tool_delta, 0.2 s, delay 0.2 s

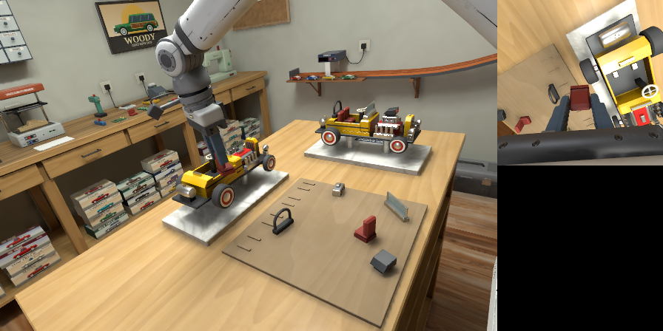R -106 252 594, 13 99 7, -49 0 87, 31. Camera 451, -7 43 90, 99 15 0

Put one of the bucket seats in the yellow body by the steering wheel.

R524602505494497459469
